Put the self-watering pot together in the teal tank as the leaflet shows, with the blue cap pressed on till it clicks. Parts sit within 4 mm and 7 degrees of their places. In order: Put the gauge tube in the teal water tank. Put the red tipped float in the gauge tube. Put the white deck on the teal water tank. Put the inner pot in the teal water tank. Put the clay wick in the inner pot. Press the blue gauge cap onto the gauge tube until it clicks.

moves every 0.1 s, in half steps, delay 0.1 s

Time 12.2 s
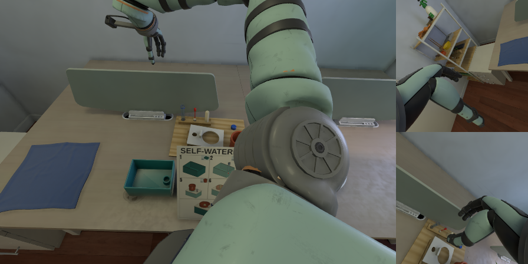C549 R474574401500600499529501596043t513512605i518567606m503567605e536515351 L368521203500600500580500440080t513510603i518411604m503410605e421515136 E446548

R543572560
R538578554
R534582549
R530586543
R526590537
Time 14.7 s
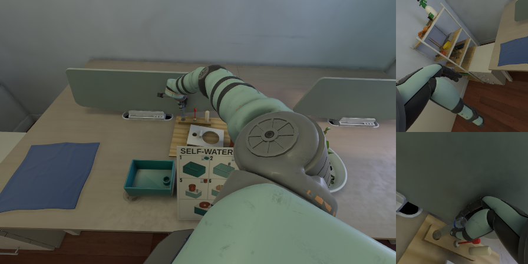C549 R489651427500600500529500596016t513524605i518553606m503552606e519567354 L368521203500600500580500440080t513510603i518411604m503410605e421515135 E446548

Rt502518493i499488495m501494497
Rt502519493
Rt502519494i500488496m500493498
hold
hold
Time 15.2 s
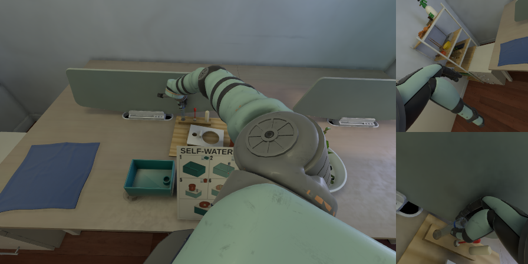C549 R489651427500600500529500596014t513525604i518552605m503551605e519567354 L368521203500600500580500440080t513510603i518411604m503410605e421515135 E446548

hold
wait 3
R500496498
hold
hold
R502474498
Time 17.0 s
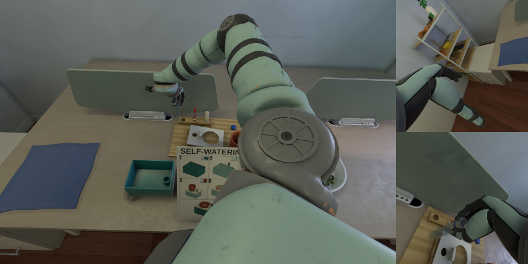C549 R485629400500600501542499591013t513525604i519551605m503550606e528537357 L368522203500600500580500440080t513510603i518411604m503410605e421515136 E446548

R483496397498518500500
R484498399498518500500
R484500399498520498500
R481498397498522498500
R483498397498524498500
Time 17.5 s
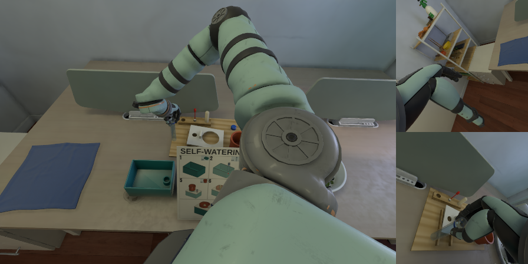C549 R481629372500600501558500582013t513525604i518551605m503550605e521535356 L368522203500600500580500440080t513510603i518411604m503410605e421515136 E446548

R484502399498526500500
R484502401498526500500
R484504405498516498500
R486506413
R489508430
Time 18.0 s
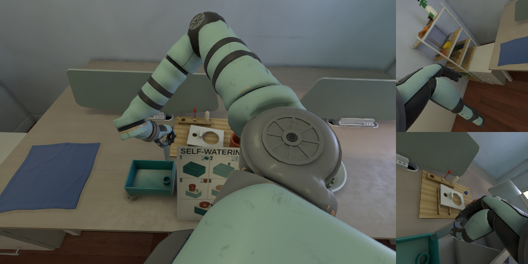C549 R477630346500600501572500569013t513525604i518551605m503550605e508539353 L368522203500600500580500441080t513510603i518411604m503410605e421515136 E446548

R494510452
R499506476
hold
hold
R502498500
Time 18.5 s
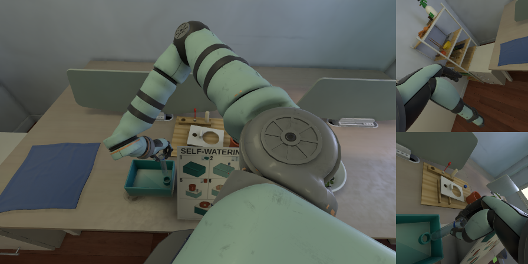C549 R476632337500600500572500569013t513525604i518551605m503550605e504541352 L368522203500600500580500440080t513510603i518411604m503410605e421515136 E446548

R502502498
R502518498504502500500
R502534500508502500500
R502544500
R504550500
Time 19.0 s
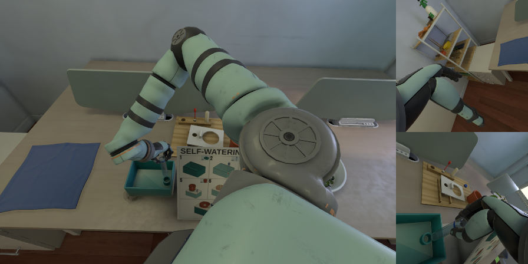C549 R476637337501600503573497569013t513525604i518551605m503550605e501547351 L368522203500600500580500440080t513510603i518411604m503410605e421515136 E446548

R504542500
R502532500500498502500
R502528500
R502526500
R502524500
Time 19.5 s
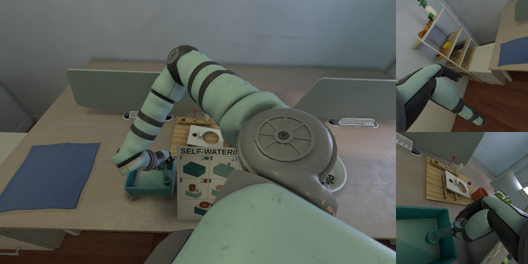C549 R476648337500600503572497569013t513525604i518551605m503550605e499555349 L368522203500600500580500440080t513510603i518411604m503410605e421515136 E446548

R502522500
R502512500
hold
Rt500518494m501494498
hold
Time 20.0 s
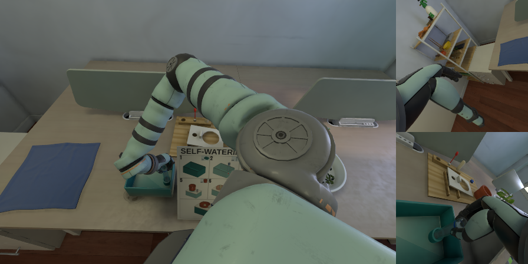C549 R476652337500600503572497569013t513525604i518551605m503550605e499557349 L368522203500600500580500440080t513510603i518411604m503410605e421515136 E446548

Rt500514496i499490497m501495499
Rt500505499i500497499m500498499
Rt501499500i500501500m499500499
Rt501499500i500501500m499501499
Rt500499500i500502500m500502500
Rt500498500i500502500m500502500
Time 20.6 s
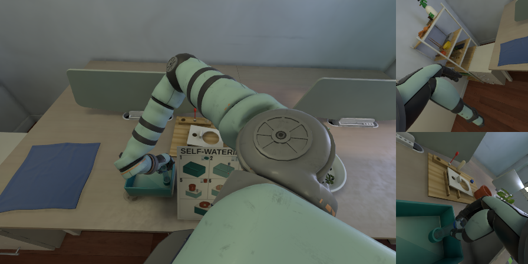C549 R476652337500600503572498569018t513522605i518554606m503552605e499557349 L368522203500600500580500440080t513510603i518411604m503410605e421515136 E446548

Rt500496500i500506500m500506500
Ri500505500m500506500
Rt500499500i500503500
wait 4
R504498500
R504498502
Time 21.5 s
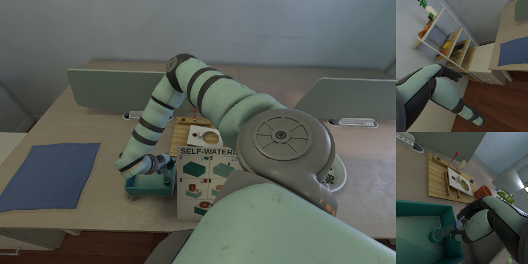C549 R476652337500600503572498569026t513520605i518559606m503559605e499557349 L368522203500600500580500440080t513510603i518411604m503410605e421515136 E446548

hold
hold
hold
R502474500t500498500i500502500m501503501
R502452504
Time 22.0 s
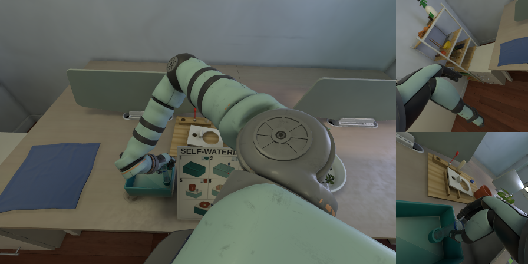C549 R476650337500600503572498569027t513519605i518559606m503559605e500555349 L368522203500600500580500440080t513510603i518411604m503410605e421515136 E446548

R501448528
R498456556500498500500
R496474580500494500500
R494490596500492500500
R500496600500492500500
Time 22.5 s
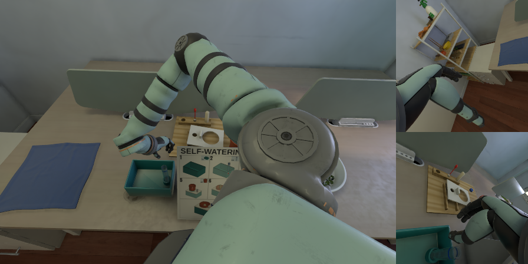C549 R474642354500600503570498572030t513518605i518561606m504561606e506546353 L368522203500600500580500440080t513510603i518411604m503410605e421515136 E446548

R508496600500492500500
R520498597500492500500
R530498595500492502500
R538496594500492502500
R544498592500492500500
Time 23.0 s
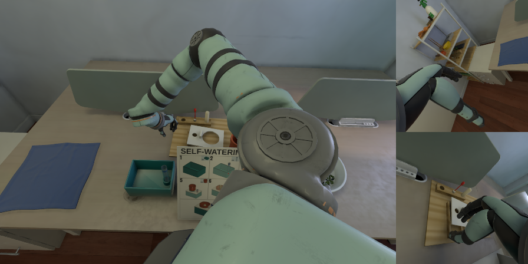C549 R478641381500600501564499577030t513518605i518561606m504561606e515545356 L368522203500600500580500440080t513510603i518411604m503410605e421515136 E446548

R550498588500492500500
R554498586500490502500
R558500584500490502500
R560500581500492500500
R560502581500490500500
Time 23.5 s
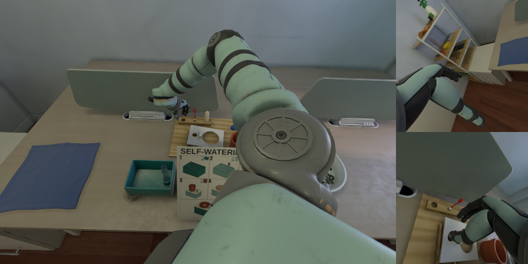C549 R492642405500600500558500582030t513518605i518561606m504561606e525547357 L368522203500600500580500440080t513510603i518411604m503410605e421515135 E446548

R558504580500488500500
R555510576502492500500
R549518566
R536526546502498502500
R521528525
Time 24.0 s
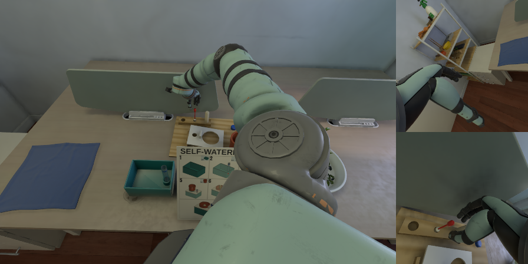C549 R504646424500600500553501585030t513518605i518561606m504561606e528557357 L368522203500600500580500440080t513510603i518411604m503410605e421515135 E446548

R510516510
hold
R502498498
hold
R500500498t500504500i500496500m500496500
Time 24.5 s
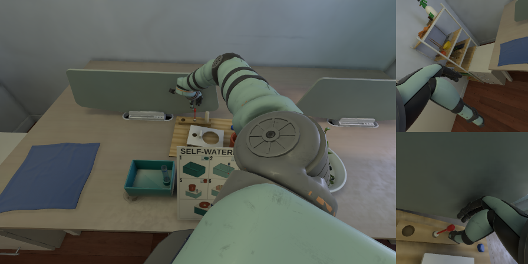C549 R505648426499600500553500585030t513518605i518561606m504561606e527560357 L368522203500600500580500440080t513510603i518411604m503410605e421515135 E446548

R500510498t500506500i500494500m500494500
R500520498i500494500m500494500
R500520500t500505500i500493500m500494500
R500516500t500504500i500493500m500494500
R500508498t500504500i500493499m500494499
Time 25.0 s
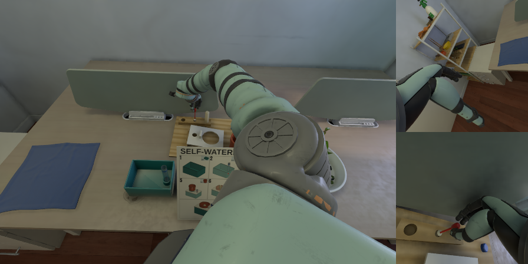C549 R505653426499600500553500585014t513525605i518551606m504553606e525565355 L368522203500600500580500440080t513510603i518411604m503410605e421515135 E446548

Rt500504500i500493499m500493499
Rt499505500i500494500m500494500
Rt499500500i500498500m500495500
Rt500505498i499498499m500499499
R502498498t501512496i499495497m500498498
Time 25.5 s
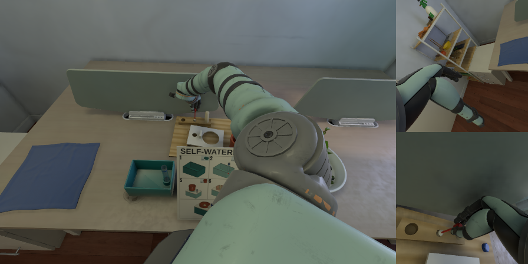C549 R504654426499600500553500585007t513526605i518546606m504547606e525565355 L368522203500600500580500440080t513510603i518411604m503410605e421515136 E446548

Rt502518494i499492496m500497497
Ri499491496m500495497
Rt501513496
Rt500510497i500493498
hold
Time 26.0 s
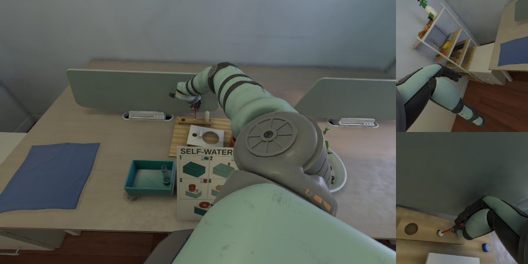C549 R505654426499600500553500585004t513529604i517545605m503548605e525565355 L368522203500600500580500440080t513510603i518411604m503410605e421515135 E446548

hold
R500496498
hold
hold
R502474498
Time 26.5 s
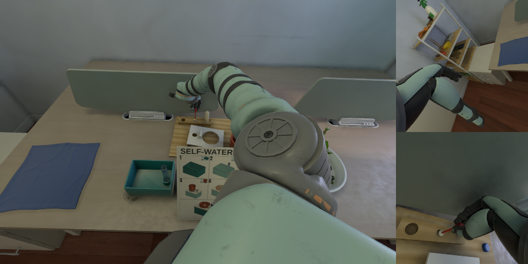C549 R504654426499600500553500585004t513529604i518544605m503548605e525565355 L368522203500600500580500440080t513510603i518411604m503410605e421515135 E446548

R502448498
R500426498t501511496i499494497
R500412496t501513496i499493497
R500402490t501515494i499492496m501494497
R495402480m501493497
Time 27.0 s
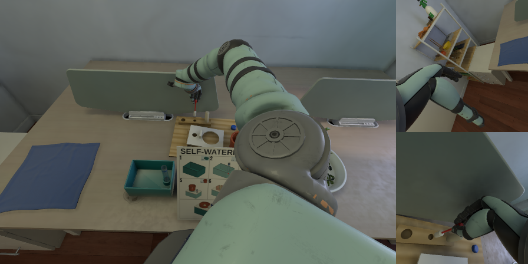C549 R504634425499600501552500585003t513530604i518544605m503548605e532547358 L368522203500600500580500440080t513510603i518411604m503410605e421515135 E446548

R486416457498502498500
R477436431498504498500
R470456415498508500500
R466472405498510500500
R464484404498510500500
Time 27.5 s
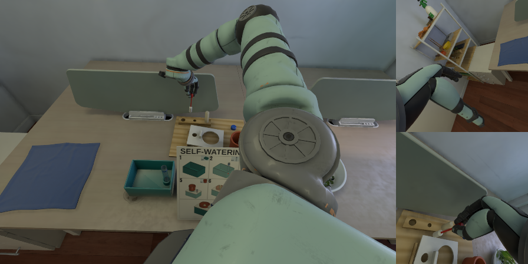C549 R498619407499600501557500582003t513530604i517544604m504548605e539533356 L368522203500600500580500441080t513510603i518411604m503410605e421515136 E446548

R466492401498510498500
R466496401498510498500
R464498402498510500500
R464498402498510500500
R464498402498510498500
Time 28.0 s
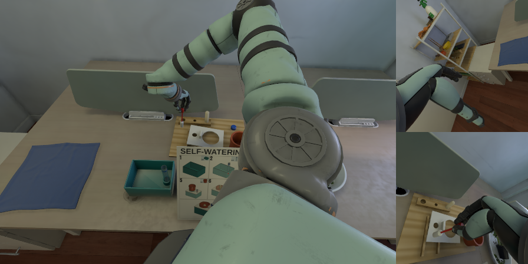C549 R489618380499600501564499577003t513530604i517544604m504548605e534529356 L368522203500600500580500441080t513510603i518411604m503410605e421515136 E446548

R466500401496510498500
R466500401498512500500
R466500401498514500500
R466502403498512500500
R468504407498508498500
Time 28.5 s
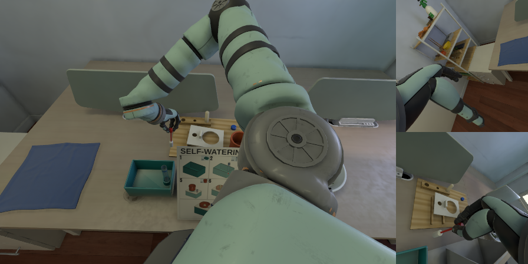C549 R481618353500600501572500570003t513530604i517544604m504548605e519531355 L368522203500600500580500441080t513510603i518411604m503410605e421515136 E446548

R470506415
R477510433
R486512455t501514495m500492496
R495506476t501511497i500494498
Rt500509498i500496499m500493497
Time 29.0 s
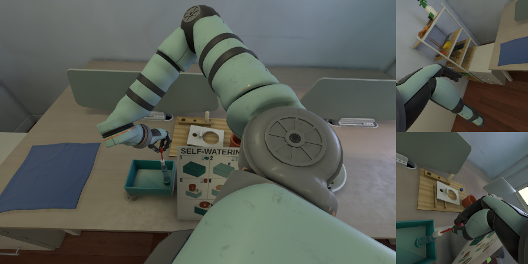C549 R476621337501600500573499569003t513530604i518544605m503548605e508535353 L368522203500600500580500440080t513510603i518411604m503410605e421515136 E446548

hold
R502498500t500510497i499496498
hold
R502502500
R502508500
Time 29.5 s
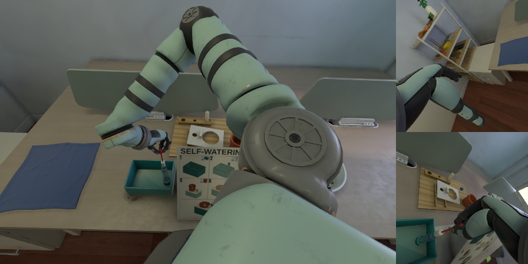C549 R476621337501600500573500569004t513529605i518544605m503548605e508535352 L368522203500600500580500440080t513510603i518411604m503410605e421515136 E446548

R502514500
R502518500
R502522500
R502528500500500502500
R504542500
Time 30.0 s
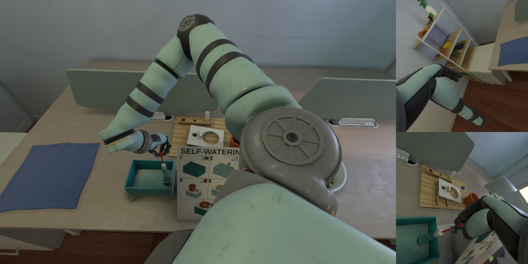C549 R476628337501600500573500569004t513529605i518544605m503548605e506539352 L368522203500600500580500440080t513510603i518411604m503410605e421515136 E446548

R504554500
R502558500t500511496i500495498
R502558500t501512495i500494497m501493496
R502550500t501514495i499493497m501492496
R502536500
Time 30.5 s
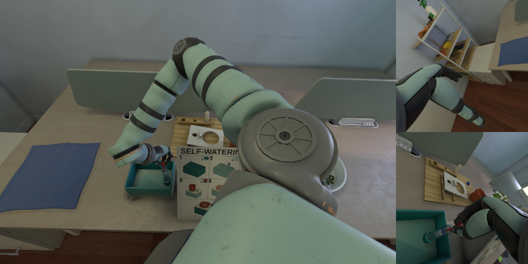C549 R476643337501600500573500569003t513530604i518544604m504548605e503551351 L368522203500600500580500440080t513510603i518411604m503410605e421515136 E446548

R504518500
R504504500t500510497i500496499m500493497
Rm500494497
hold
Rt500508498i500497499m501495498
